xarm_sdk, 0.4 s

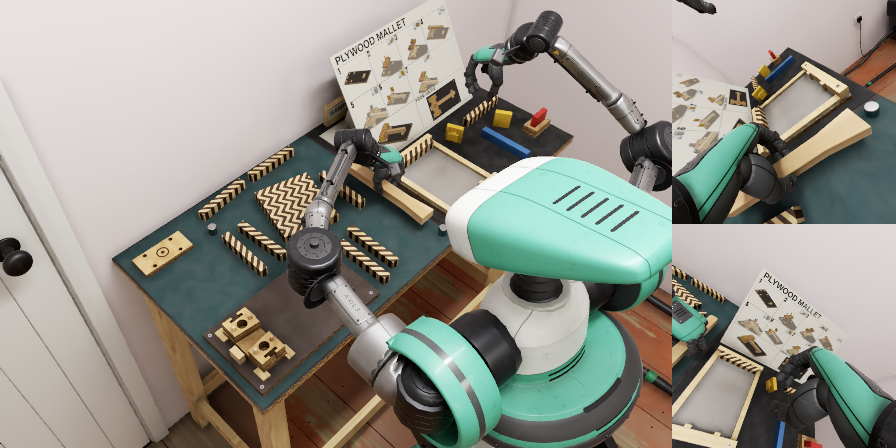R 522 -366 256, 0 0 -100, 100 -1 0, 28, tips 15 25 124, 23 68 126, 7 68 125, -10 40 66, -22 39 59. L 572 -145 55, 1 1 -100, -13 99 1, 23, tips 15 -28 124, 23 -67 125, 7 -67 125, -10 -40 61, -21 -39 55. Base. Camera -193 590 1116, 53 -40 -75, -61 -79 0
right.set_servo_cartesian([521.9, -365.5, 256.2, 179.9, -0.1, 89.5])
right.set_gripper_position(248)
right.move_thumb(14.7, 25.2, 124.3)
right.move_index(23.4, 68.0, 125.7)
right.move_middle(6.5, 68.5, 125.2)
right.move_ring(-9.6, 40.4, 66.2)
right.move_little(-21.7, 39.5, 59.4)
left.set_servo_cartesian([571.9, -144.6, 54.8, 179.3, 0.6, -172.6])
left.set_gripper_position(207)
left.move_thumb(15.0, -28.3, 124.4)
left.move_index(23.3, -66.7, 125.4)
left.move_middle(6.6, -66.6, 124.9)
left.move_ring(-9.8, -39.6, 60.9)
left.move_little(-20.7, -39.3, 55.1)
base.move(0.0, 0.0, 0.0)

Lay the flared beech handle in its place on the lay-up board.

right.set_servo_cartesian([521.4, -365.3, 256.6, 179.8, -0.1, 89.5])
right.set_gripper_position(246)
right.move_thumb(14.8, 25.6, 124.8)
right.move_index(23.4, 68.2, 125.7)
right.move_middle(6.5, 68.7, 125.2)
right.move_ring(-9.7, 40.4, 66.3)
right.move_little(-21.5, 39.5, 59.5)
left.set_servo_cartesian([556.0, -100.8, 109.2, 179.0, 0.2, -183.0])
left.set_gripper_position(73)
left.move_thumb(16.0, -43.3, 120.4)
left.move_index(23.3, -59.7, 123.4)
left.move_middle(6.3, -59.2, 122.3)
left.move_ring(-9.8, -40.6, 57.1)
left.move_little(-20.8, -39.3, 52.4)
base.move(0.0, 0.1, 0.0)
